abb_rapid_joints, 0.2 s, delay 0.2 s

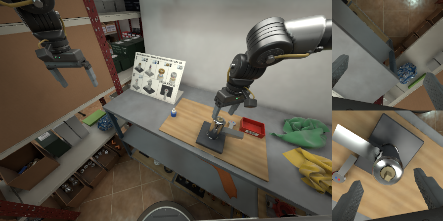R joints 130 36 -119 119 -72 26 154, 460 -264 193, 0 0 -100, -26 97 0, 75. L joints 139 29 -129 85 -84 42 134, 542 327 309, 0 0 -100, 0 100 0, 110. Torso joints 722. Base. Camera 132 -3 542, 72 -3 -70, -4 -100 0
T_ROB_R: MoveAbsJ [130.1,36.1,-118.8,119.0,-71.7,26.0,154.1], vmax, fine, tool0;
T_ROB_R: g_MoveTo 74.9;
T_ROB_L: MoveAbsJ [138.8,28.6,-129.5,84.9,-83.7,42.2,133.7], vmax, fine, tool0;
T_ROB_L: g_MoveTo 110.0;
Set_torso [721.9];
Set_base [0.0,0.0,0.0];

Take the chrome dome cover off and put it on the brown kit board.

T_ROB_R: MoveAbsJ [125.1,36.5,-119.4,120.6,-69.9,20.2,155.6], vmax, fine, tool0;
T_ROB_L: MoveAbsJ [138.9,28.6,-129.5,85.0,-83.7,42.2,133.7], vmax, fine, tool0;
Set_base [0.2,0.0,0.0];
